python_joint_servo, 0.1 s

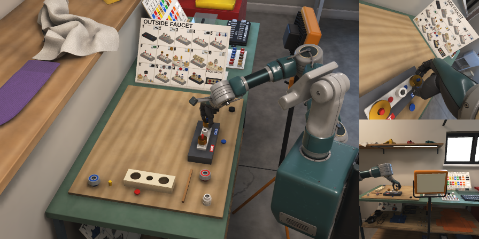R joints 116 61 -124 116 -121 80 -80, 528 -296 90, -1 -2 -100, 75 -67 0, 37, tips 15 21 125, 24 73 125, 7 73 125, -10 40 66, -22 39 60. Torso joints 678. Base. Camera -121 940 1152, 42 -67 -60, -85 -53 0
arm.servo_j([2.023, 1.066, -2.161, 2.017, -2.115, 1.403, -1.402])
arm.gripper.move(0.037)
arm.move_thumb(0.015, 0.021, 0.125)
arm.move_index(0.024, 0.073, 0.125)
arm.move_middle(0.007, 0.073, 0.125)
arm.move_ring(-0.010, 0.040, 0.066)
arm.move_little(-0.022, 0.039, 0.060)
torso.move(0.678)
base.move(0.000, 0.000, 0.000)

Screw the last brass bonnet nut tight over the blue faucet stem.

arm.servo_j([2.037, 1.177, -2.163, 2.048, -2.151, 1.201, -1.724])
arm.gripper.move(0.033)
arm.move_thumb(0.015, 0.024, 0.125)
arm.move_index(0.024, 0.070, 0.125)
arm.move_middle(0.007, 0.070, 0.125)
arm.move_little(-0.021, 0.039, 0.060)
